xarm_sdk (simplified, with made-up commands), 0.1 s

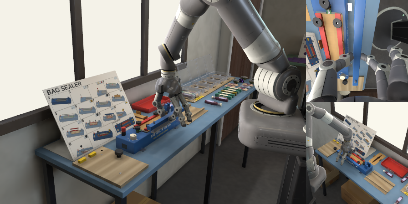R 465 -108 114, -2 1 -100, -95 30 2, 15, tips 0 -21 176, 30 95 176, 0 18 178, -30 99 175. Base. Camera 196 1032 595, 27 -90 -34, -96 -29 3
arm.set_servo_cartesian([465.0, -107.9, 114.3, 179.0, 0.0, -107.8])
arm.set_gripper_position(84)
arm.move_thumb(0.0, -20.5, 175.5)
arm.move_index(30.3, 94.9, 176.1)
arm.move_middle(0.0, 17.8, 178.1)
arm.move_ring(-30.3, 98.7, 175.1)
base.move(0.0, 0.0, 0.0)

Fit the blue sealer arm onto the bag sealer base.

arm.set_servo_cartesian([505.7, -143.6, 129.2, 179.0, 0.0, -107.3])
arm.set_gripper_position(1)
arm.move_thumb(0.0, 3.5, 164.8)
arm.move_index(30.3, 94.3, 175.9)
arm.move_middle(0.0, -17.4, 160.0)
arm.move_ring(-30.3, 97.8, 175.5)
base.move(0.1, 0.0, 0.0)
